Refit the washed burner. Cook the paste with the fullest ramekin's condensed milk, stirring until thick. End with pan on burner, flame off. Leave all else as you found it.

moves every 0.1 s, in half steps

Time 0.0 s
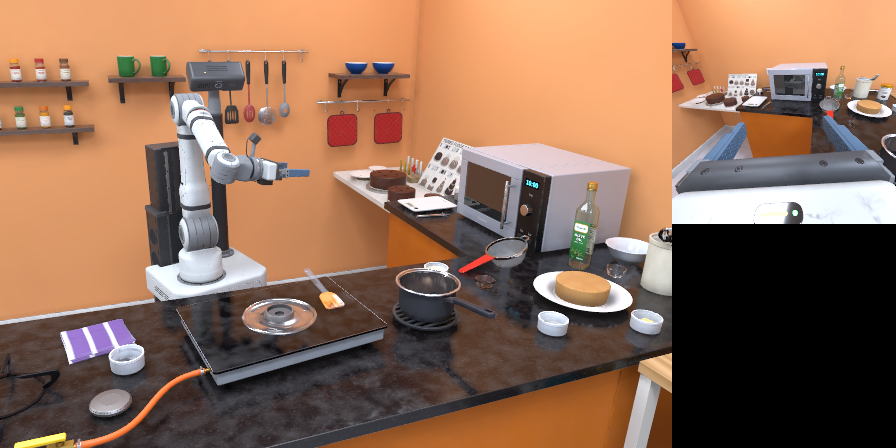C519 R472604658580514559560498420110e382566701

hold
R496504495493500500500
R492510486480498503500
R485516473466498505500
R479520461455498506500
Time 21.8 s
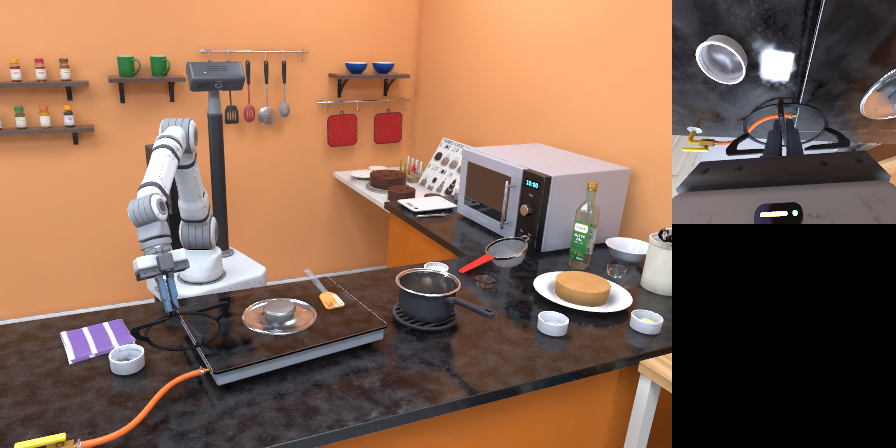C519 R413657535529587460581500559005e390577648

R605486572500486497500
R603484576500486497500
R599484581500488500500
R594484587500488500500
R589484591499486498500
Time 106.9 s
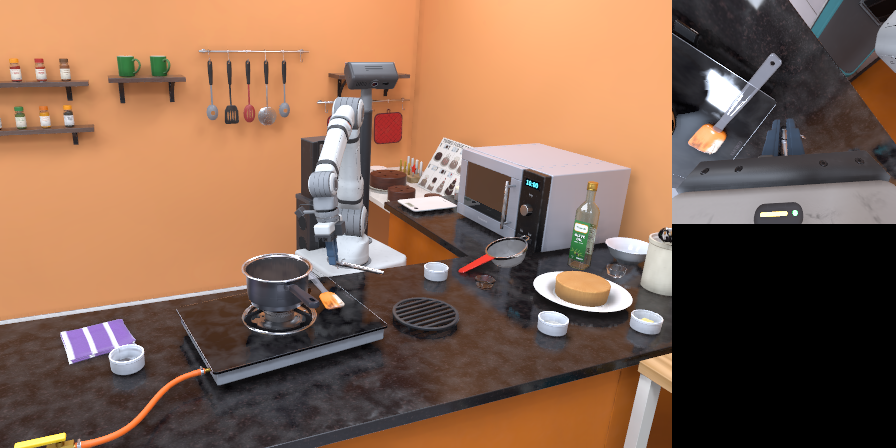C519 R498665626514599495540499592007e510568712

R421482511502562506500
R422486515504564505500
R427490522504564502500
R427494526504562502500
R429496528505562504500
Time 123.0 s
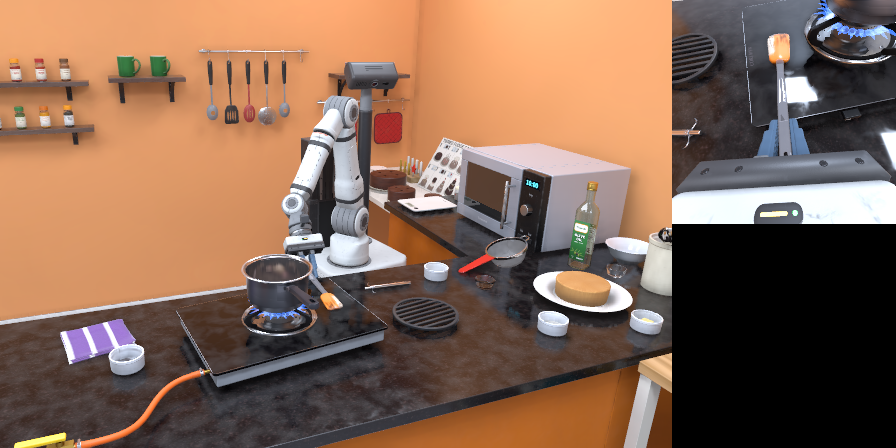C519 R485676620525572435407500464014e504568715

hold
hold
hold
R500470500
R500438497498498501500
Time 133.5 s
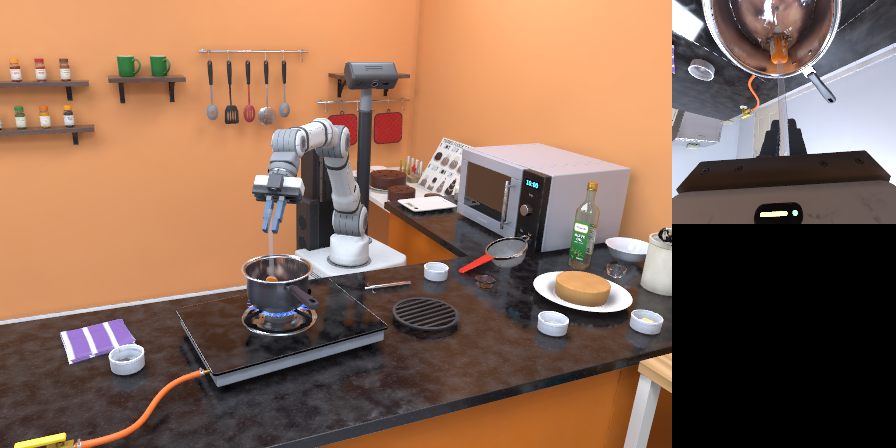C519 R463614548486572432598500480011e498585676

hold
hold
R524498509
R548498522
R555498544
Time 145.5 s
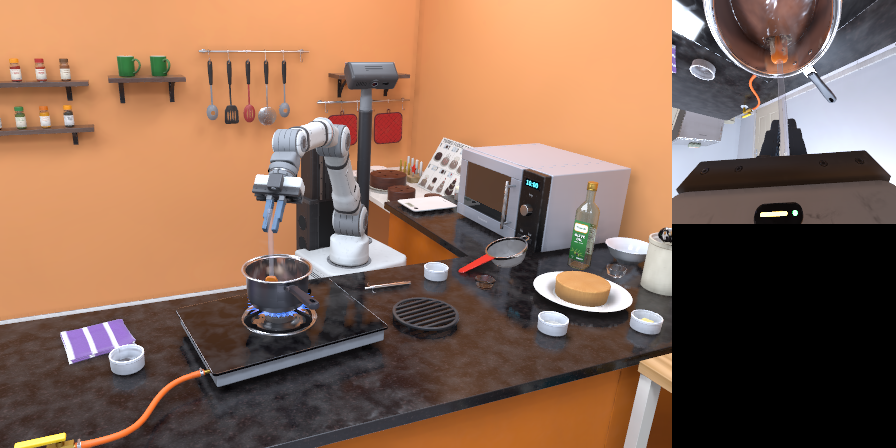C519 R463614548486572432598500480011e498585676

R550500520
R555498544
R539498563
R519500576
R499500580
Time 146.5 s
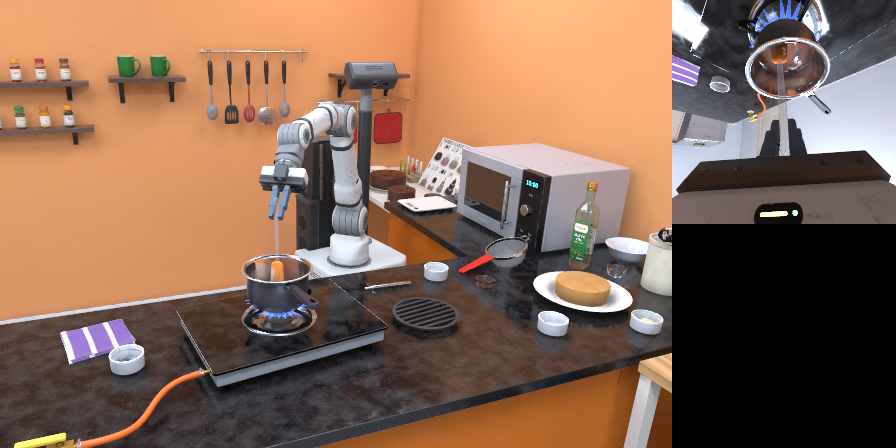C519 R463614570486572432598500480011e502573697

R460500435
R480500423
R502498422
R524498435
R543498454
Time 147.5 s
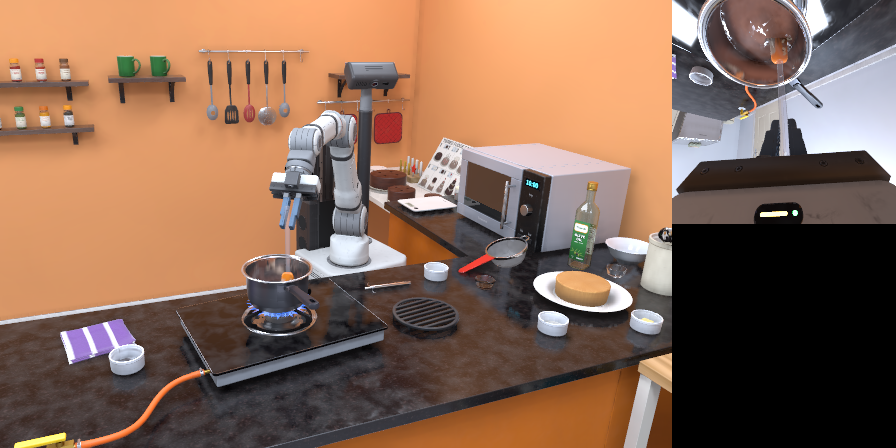C519 R473614556485572432598501480011e504577687

R498500578
R474500566
R457500546
R446500515
R442500486
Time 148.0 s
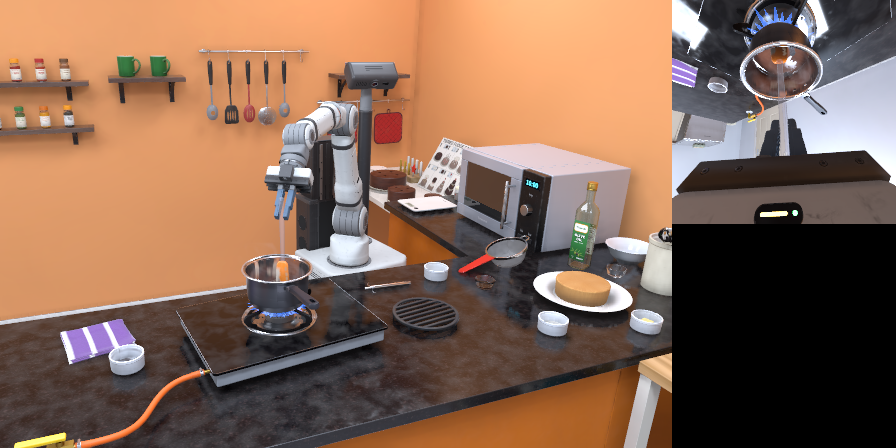C519 R467614571486572432598500480011e504572699

R448500456
R459500438
R481500424
R502498422
R526498434
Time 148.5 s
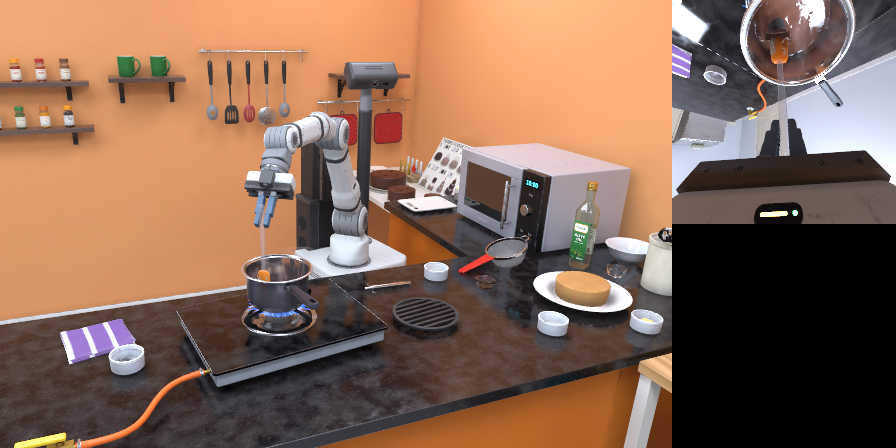C519 R458614554486573433598500480011e497581682

R543498454
R554498485
R557498513
R552498544
R539498566
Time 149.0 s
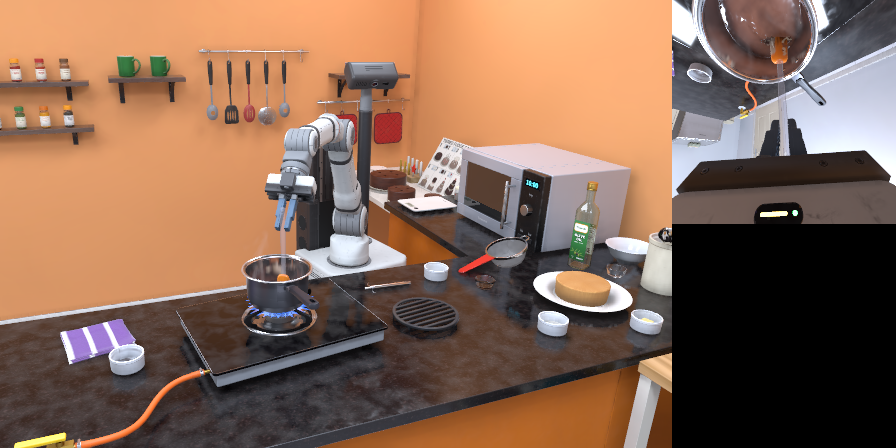C519 R471614552485572432598501479011e502580683

R520500577
R498500578
R474500566
R462500546
R468500501
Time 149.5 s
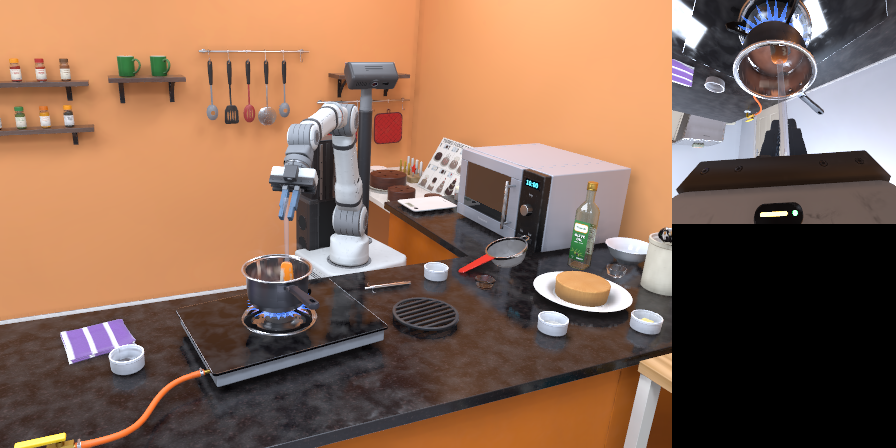C519 R469614570486572432598500480011e505572700

R482500461
R486502441
R487500435
R488498437
R489498438
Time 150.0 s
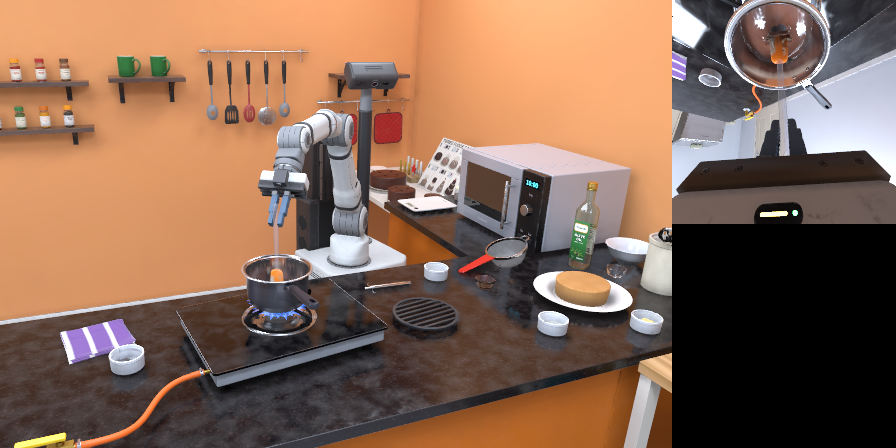C519 R465614556486573433598500480011e500579685

R489498448
R492498462
R496498481
hold
hold
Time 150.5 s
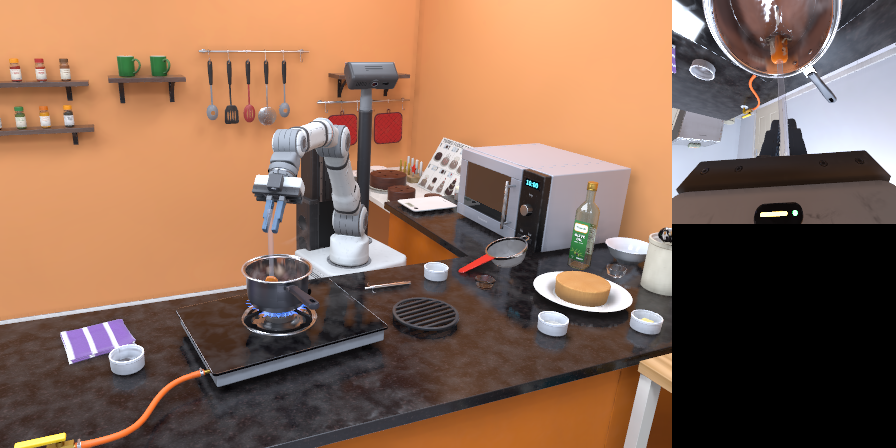C519 R463614548486572432598500480011e498585676

hold
R500500500
hold
hold
R526500508
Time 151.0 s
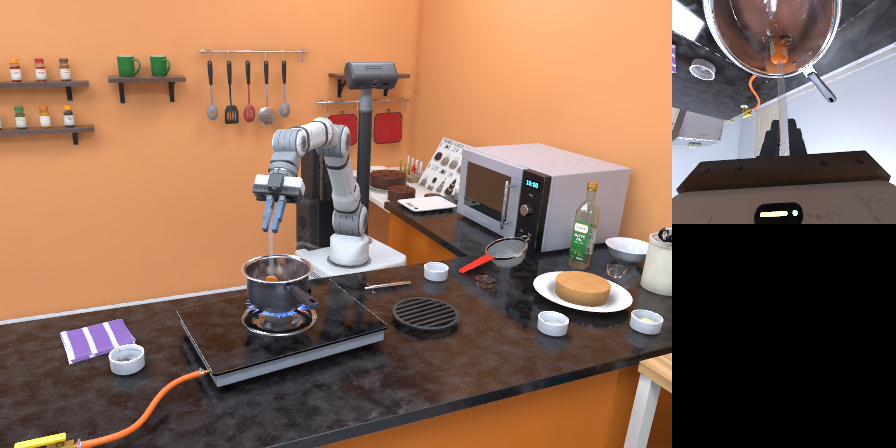C519 R463614548486572432598500480011e498585676

R550500520
R555498544
R540498565
R518500579
R498500578
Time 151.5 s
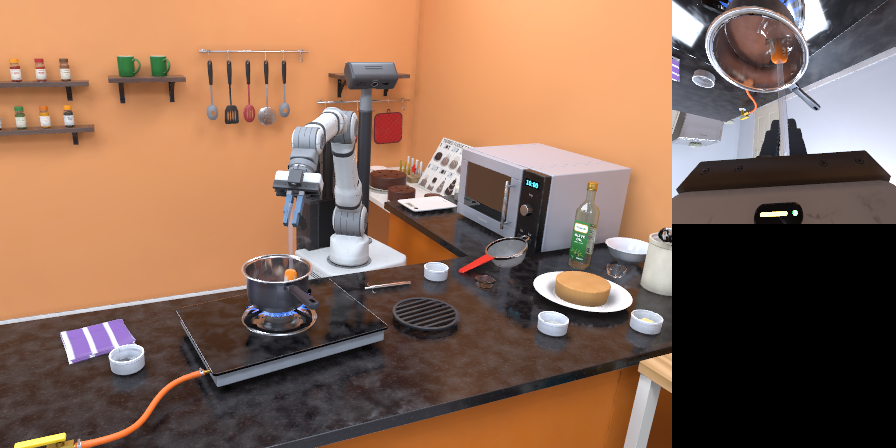C519 R474614561485572432598501480011e505575692

R475500563
R459500545
R446500518
R442500488
R448500456
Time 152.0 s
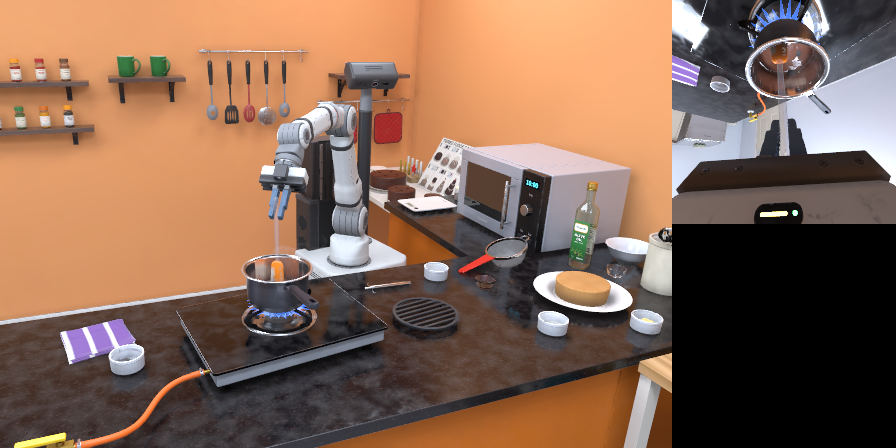C519 R463614570486572432598500480011e502573698

R460500435
R481500424
R502500422
R526498434
R543498454
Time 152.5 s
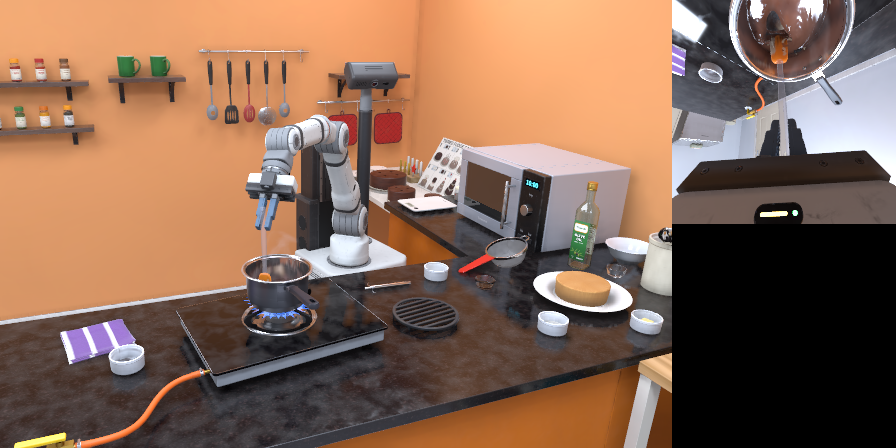C519 R459615551486573433598500480011e497583679

R554496485
R557498513
R552498544
R539498566
R518500579
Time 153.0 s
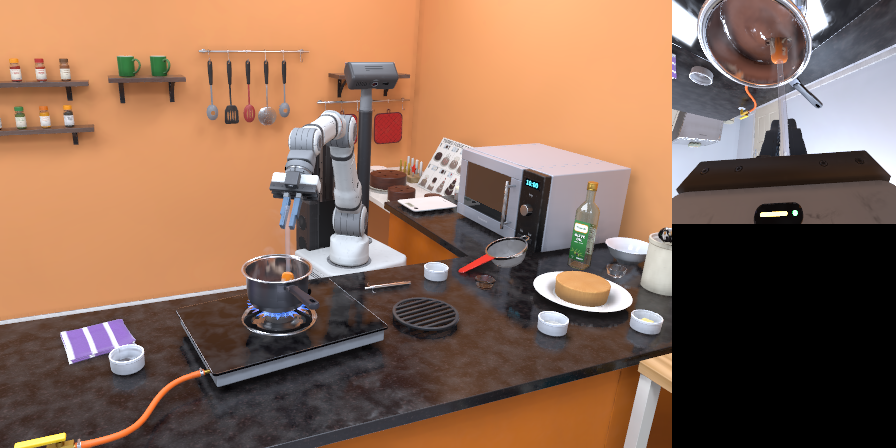C519 R473614556485572432598501480011e504577687

R498500578
R476500565
R459500545
R446502515
R442500488
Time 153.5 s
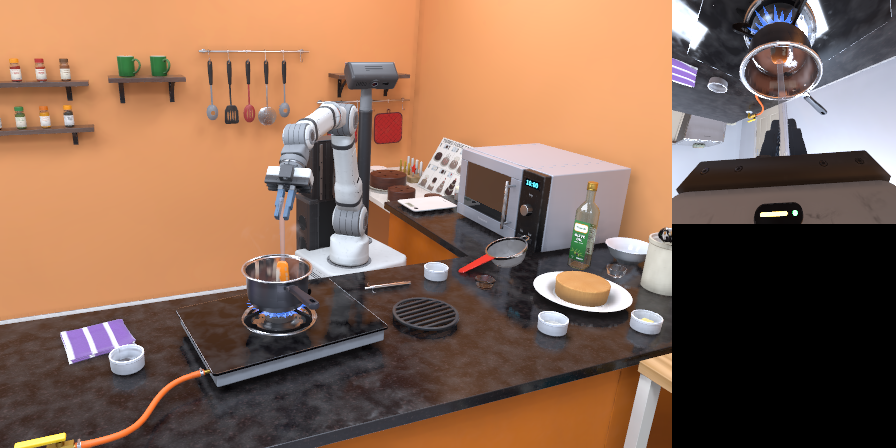C519 R466614571486572432598500480011e504572699

R449500458
R460500435
R480500423
R500498423
R525498437
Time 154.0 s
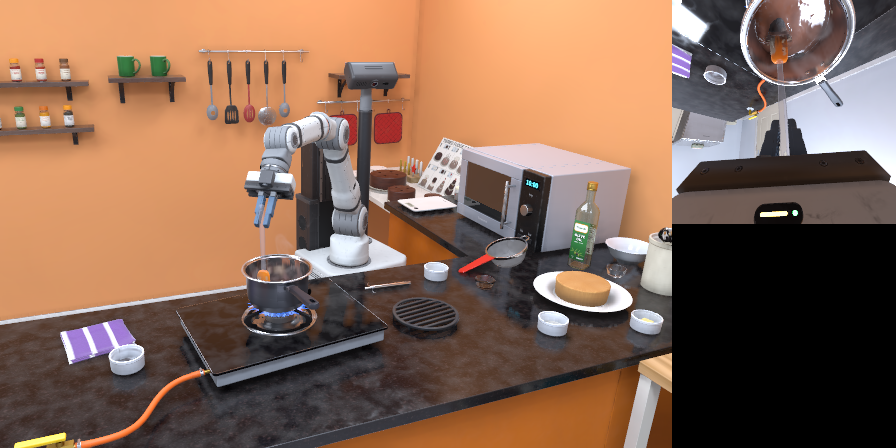C519 R458614554486573433598500480011e497581682

R543498454
R554498485
R557498513
R552498544
R540498565
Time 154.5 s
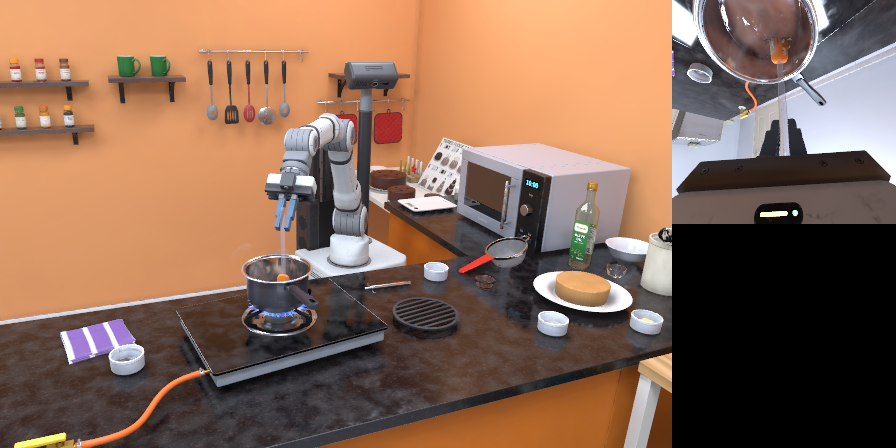C519 R471614552485572432598501479011e502580683

R520500577
R498500578
R474500566
R460500544
R468500501
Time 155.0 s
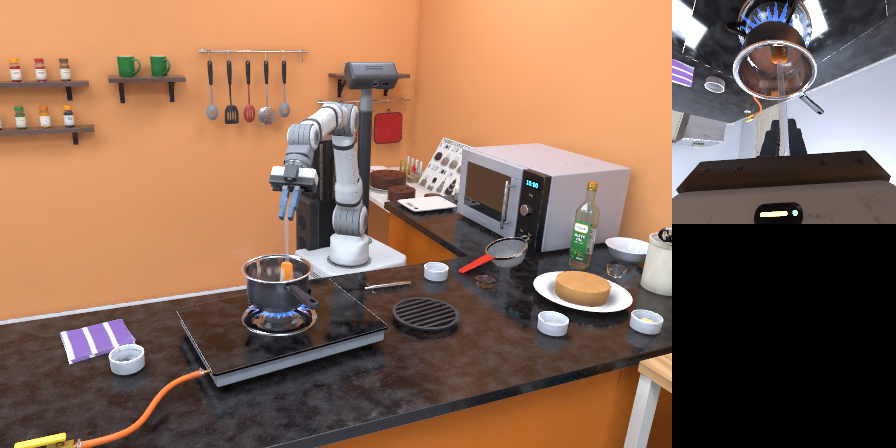C519 R469614570486572432598500480011e505572700

R482500461
R488502439
R487500435
R486498438
R488498439
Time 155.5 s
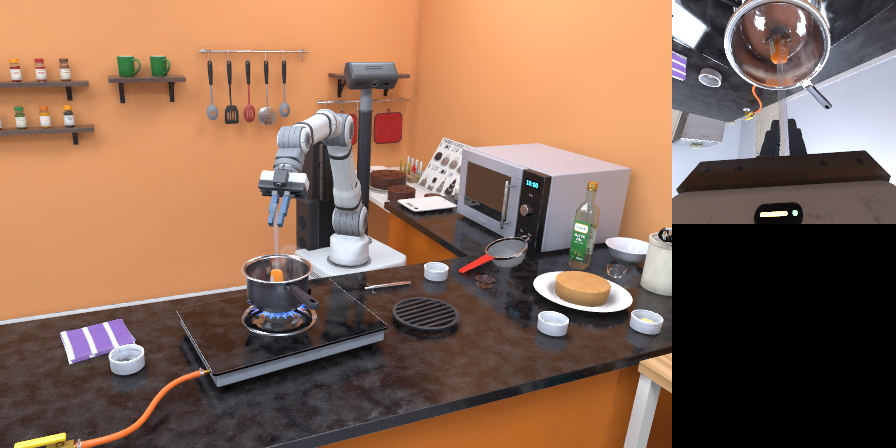C519 R465614556486573433598500480011e500579685

R489498448
R493500463
R496498481
hold
R500498500
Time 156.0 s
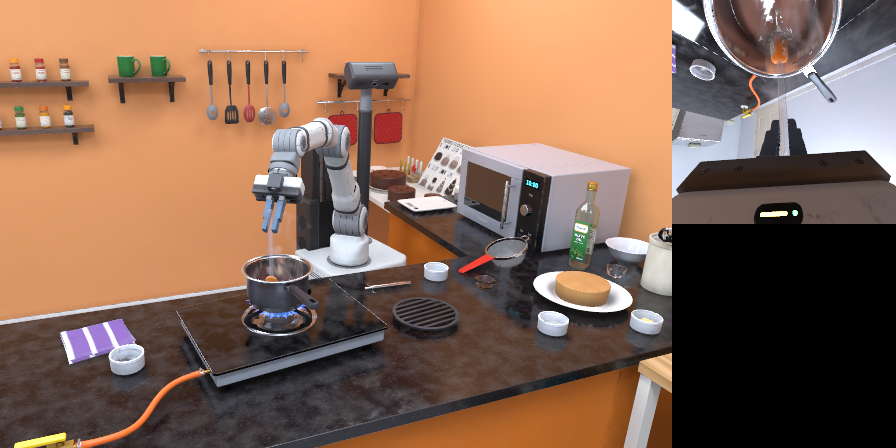C519 R463614548486572432598500480011e498585676

hold
hold
hold
hold
R526500508
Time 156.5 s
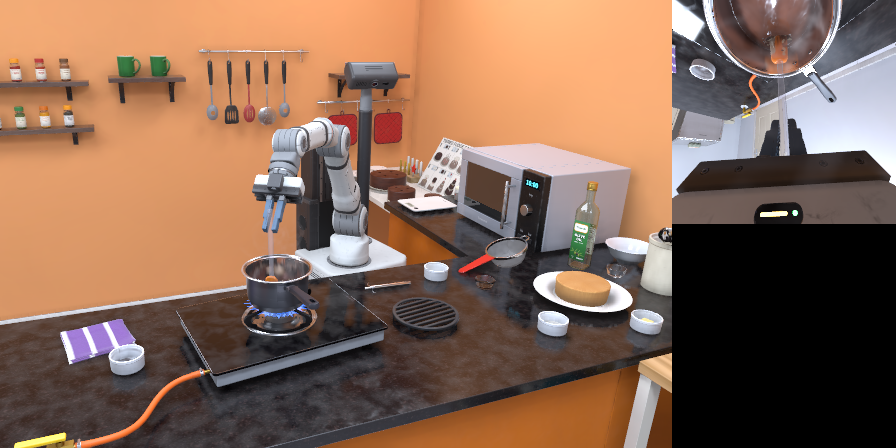C519 R463614548486572432598500480011e498585676

R550500520
R555498544
R540498565
R518498579
R498500578
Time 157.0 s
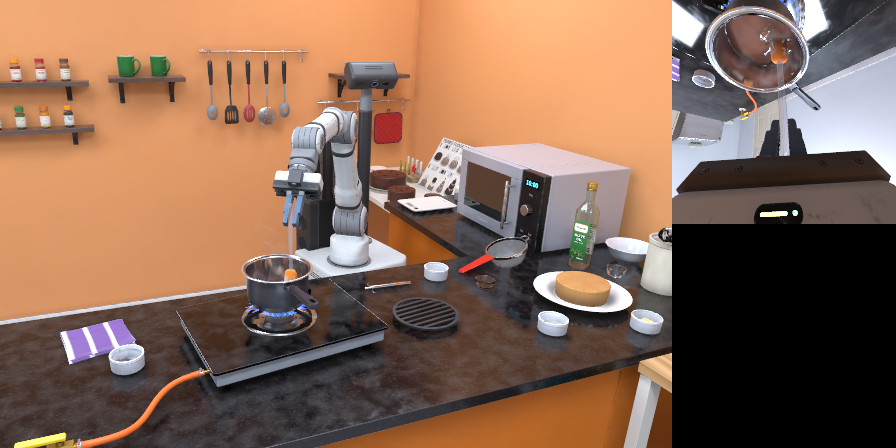C519 R474614561485572432598501480011e505575692

R476502565
R459500545
R446500515
R441500487
R448500456
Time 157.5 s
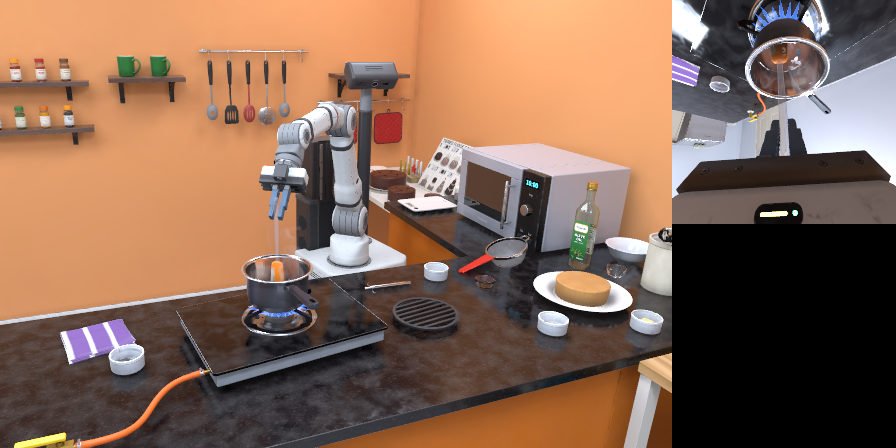C519 R462614569486572432598500480011e502573697

R461500437
R481500424
R500498423
R524498435
R543498454
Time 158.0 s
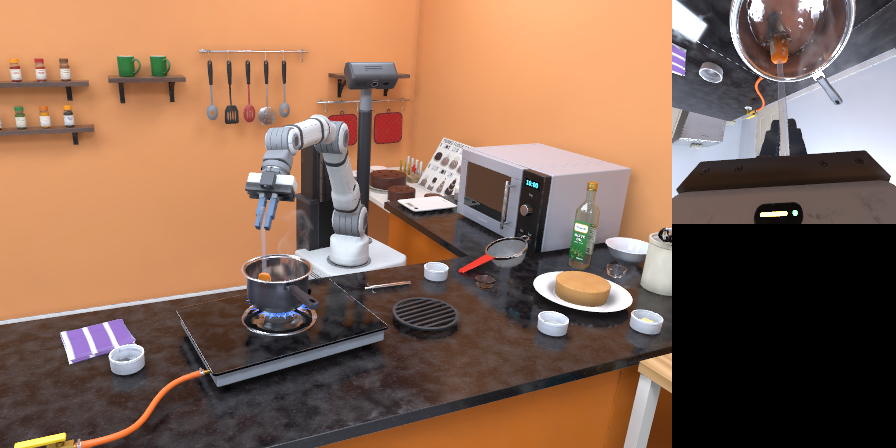C519 R459614551486573433598500480011e497583679

R555498484
R557498513
R552498544
R539498566
R520500577
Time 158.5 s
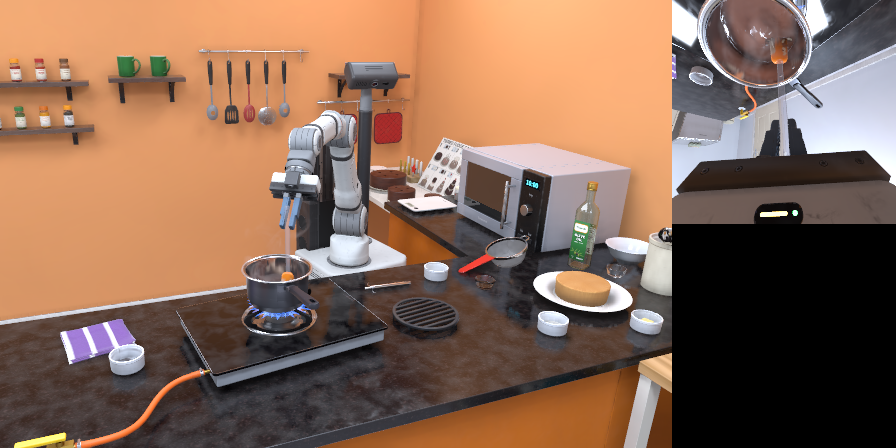C519 R473614556485572432598501480011e504577687

R498500578
R476500565
R457500546
R445502516
R443500487
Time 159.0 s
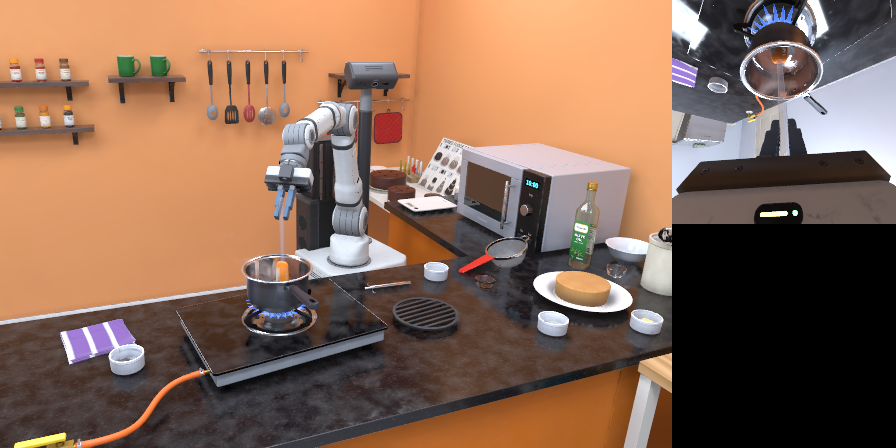C519 R466614571486572432598500480011e504572699

R449500458
R460500435
R480500423
R502498422
R525498437
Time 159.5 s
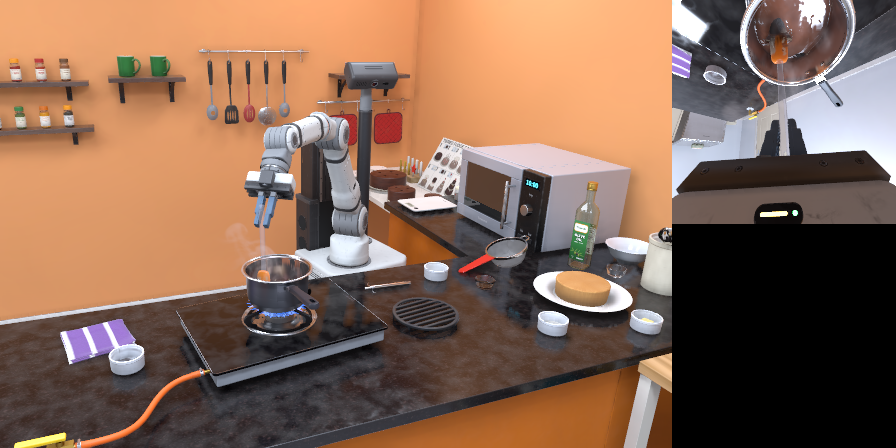C519 R458614554486573433598500480011e497582682

R543498454
R554498485
R557498513
R552498544
R540498565
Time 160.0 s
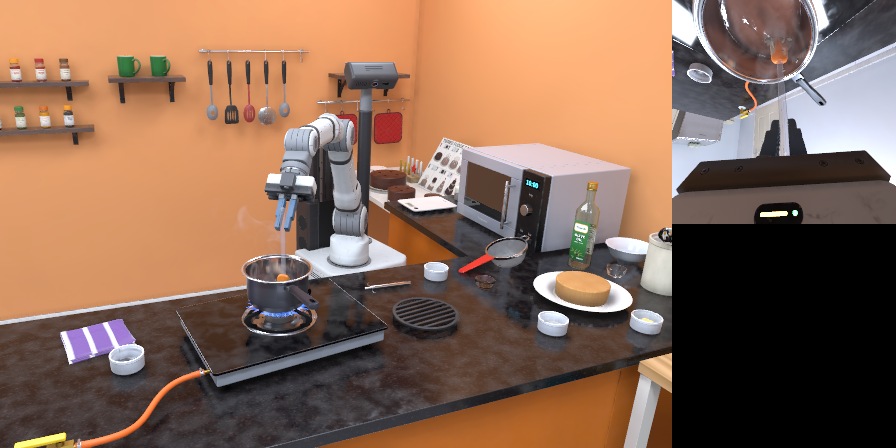C519 R471614552485572432598501479011e502580683

R520500577
R498500578
R474500566
R460500544
R467500502
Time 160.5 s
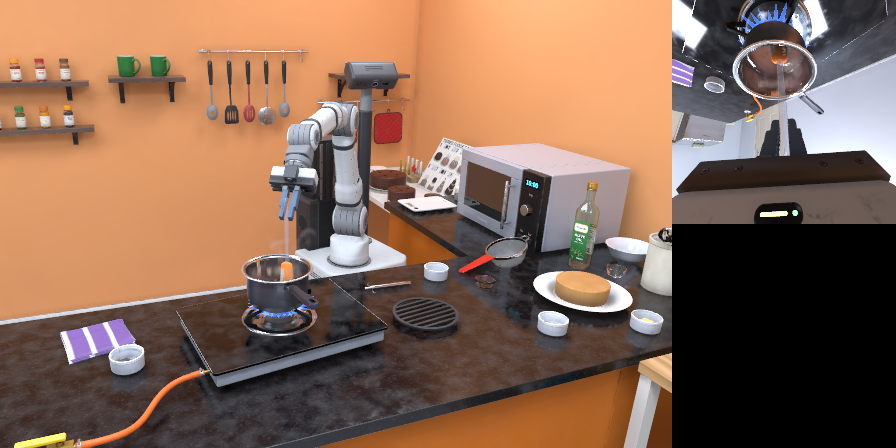C519 R469614570486572432598500480011e505572700

R482500461
R488502439
R487500435
R486498438
R488498439
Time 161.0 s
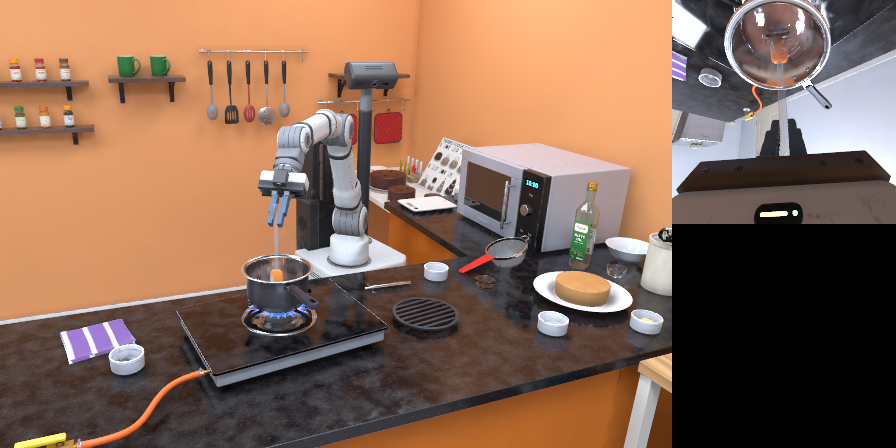C519 R465614556486573433598500480011e500579685

R489498448
R493498463
R497498480
hold
hold
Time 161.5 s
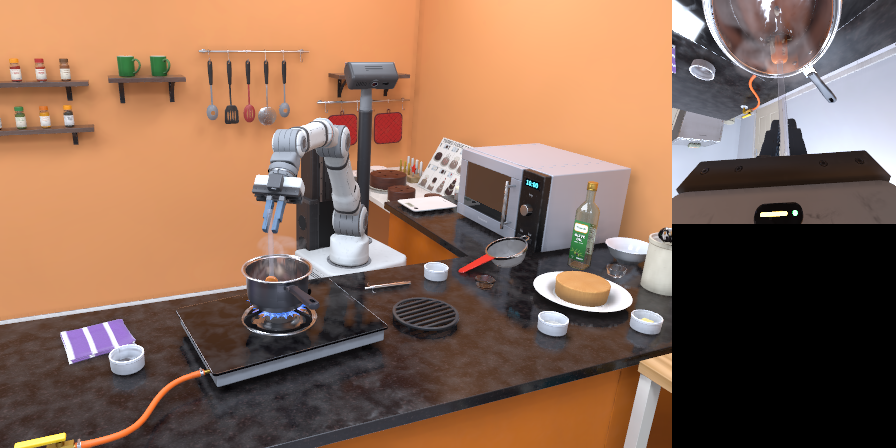C519 R463614548486572432598500480011e498585676

hold
hold
hold
hold
hold
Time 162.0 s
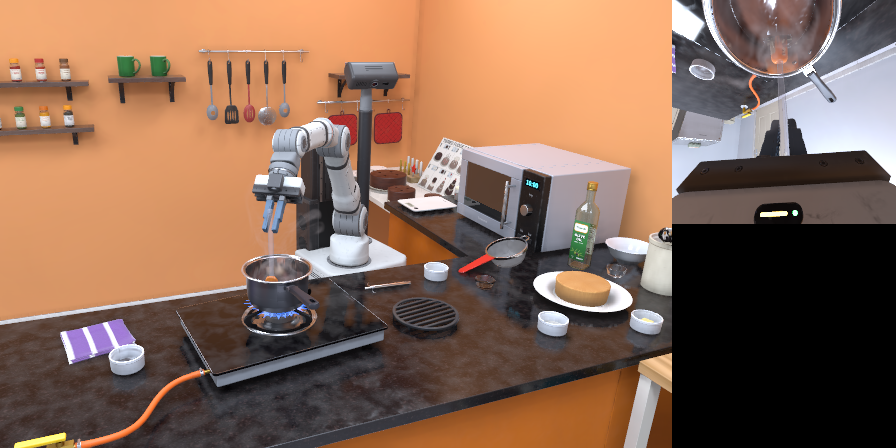C519 R463614548486572432598500480011e498585676

hold
hold
R527500503
R553500511
R560498540
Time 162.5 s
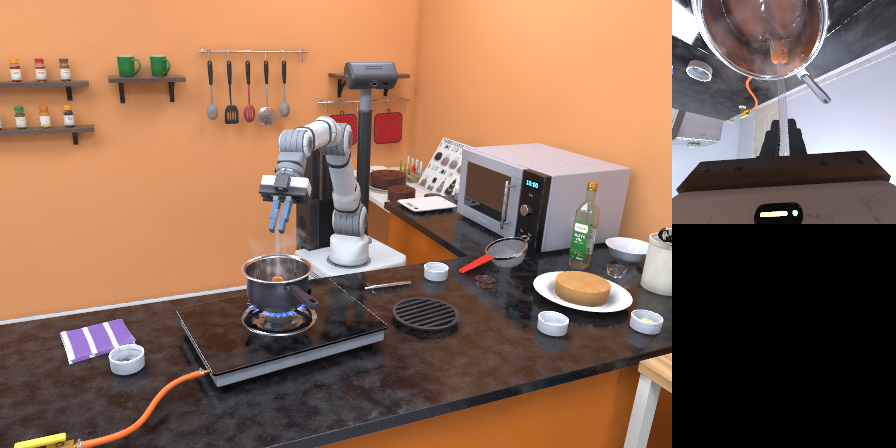C519 R469614549485572432598501480011e501583678

R545498571
R520498592
R499500593
R474502576
R453500554
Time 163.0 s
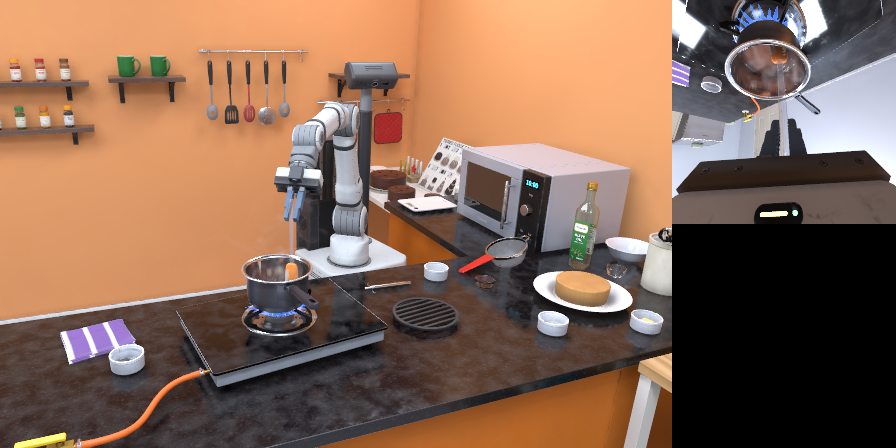C519 R472614570486572432598500480011e506572700

R439500518
R434500484
R442500448
R454500424
R478500409
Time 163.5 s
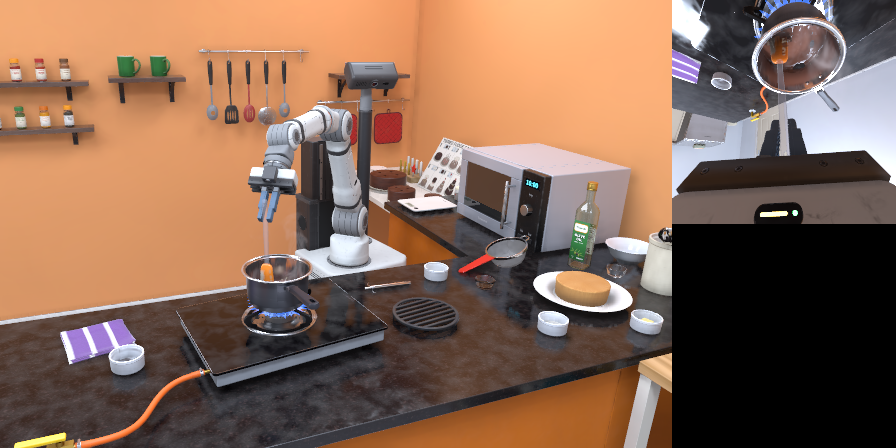C519 R457614563486573433598500480011e499577690

R500498408
R529498424
R548498447
R561496482
R565498514
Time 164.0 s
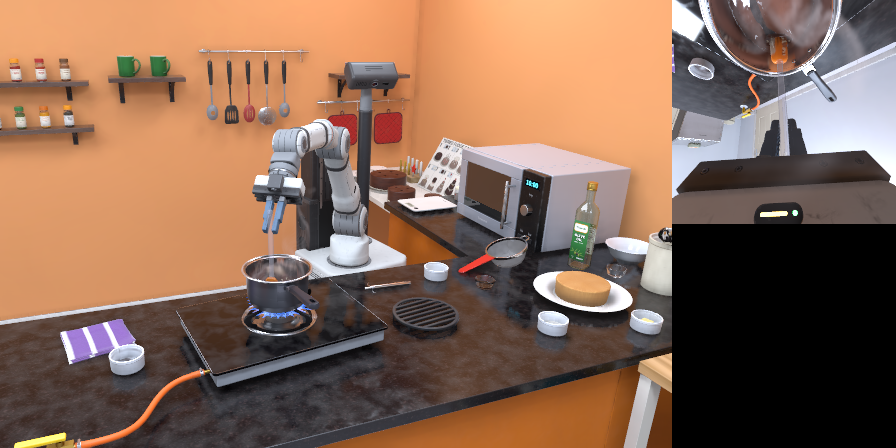C519 R465614546485572433598501479011e499585675

R560498550
R545500578
R522498593
R499500593
R473502575
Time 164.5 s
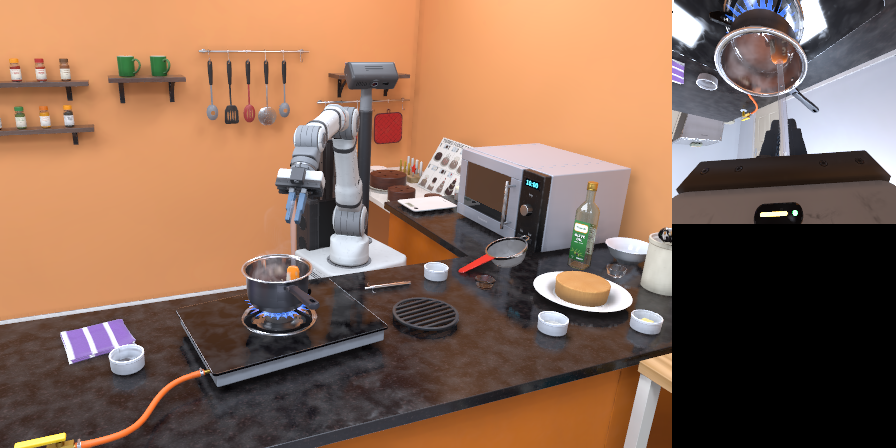C519 R474614566485572432598500480011e506573697

R452500553
R439500518
R435500486
R442500448
R454500424
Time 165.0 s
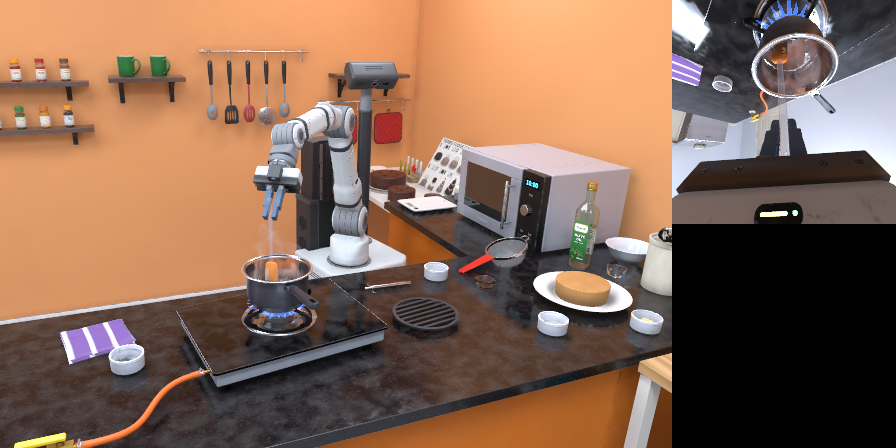C519 R459614568486572432598500480011e501574695

R478500409
R500498408
R529498424
R548498447
R561496482
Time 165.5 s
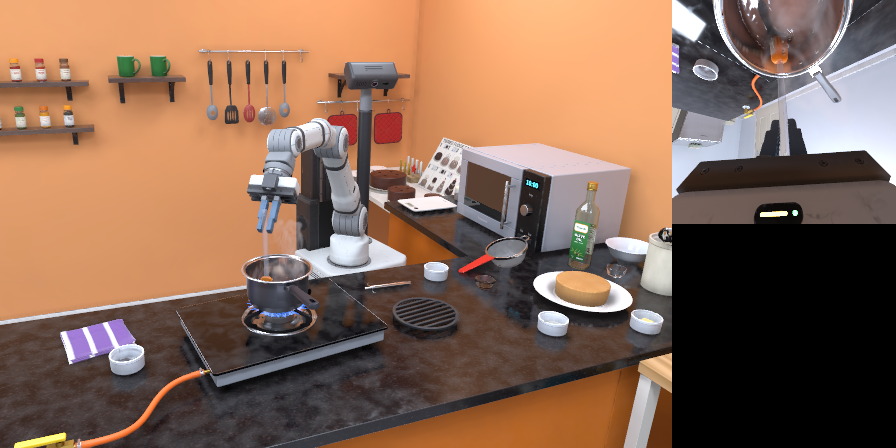C519 R462614547486573433598500479011e497586675

R563498515
R558498552
R547498577
R522500591
R499500593
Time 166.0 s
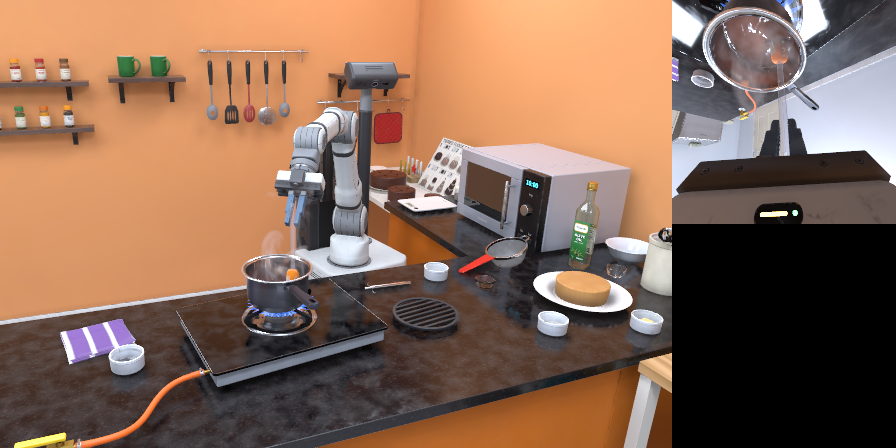C519 R475614561485572432598501480011e505575692

R473500577
R458500551
R463502500
R477502455
R485502429
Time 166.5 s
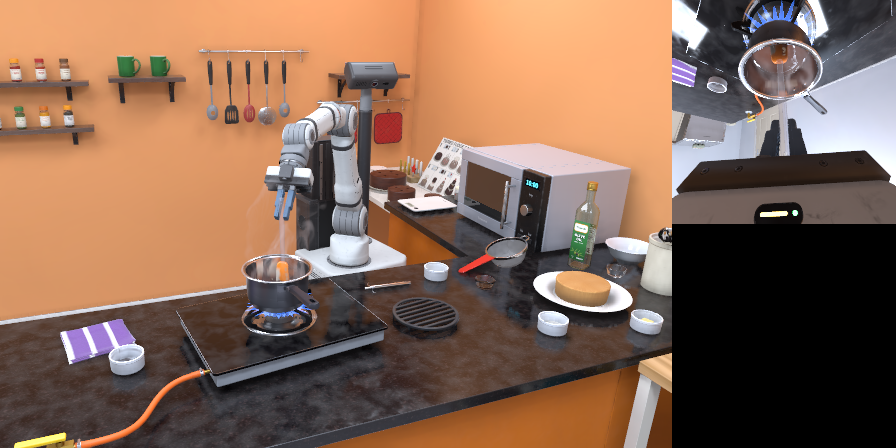C519 R467614568486572432598500480011e504573697

R486500423
R485496426
R485498429
R488498439
R491498454
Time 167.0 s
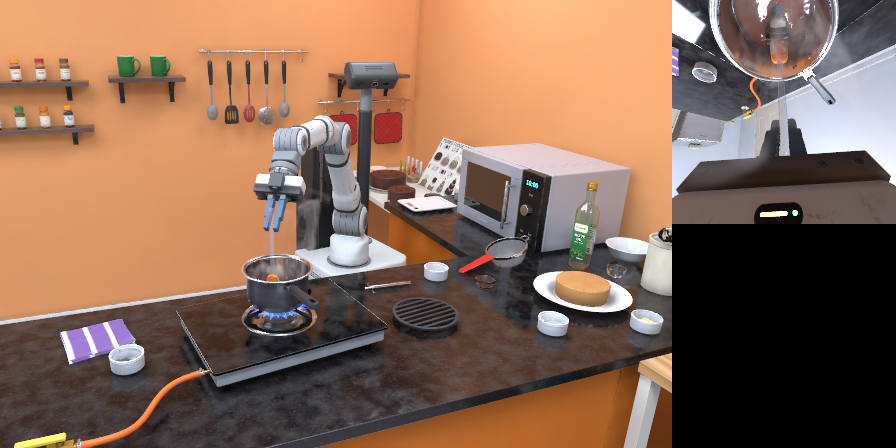C519 R463614549486573433598500480011e498584677

R496498478
hold
hold
R500498500
hold
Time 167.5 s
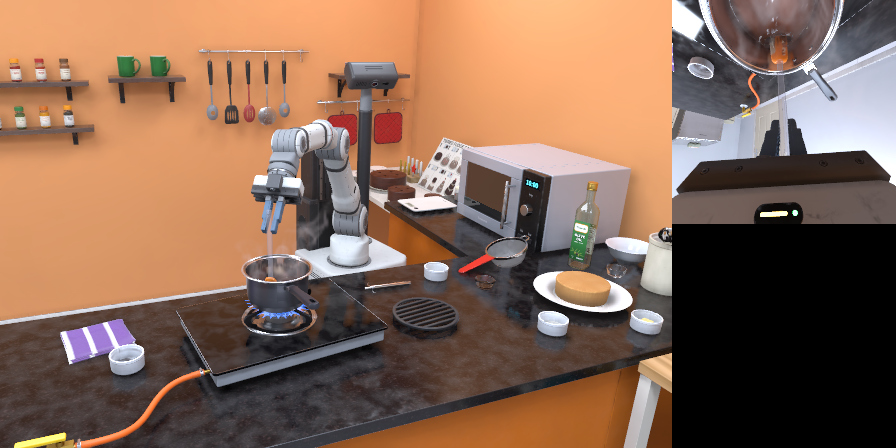C519 R463614546486572432598500480011e497586674

R500500500
hold
hold
R530500510
R556500526
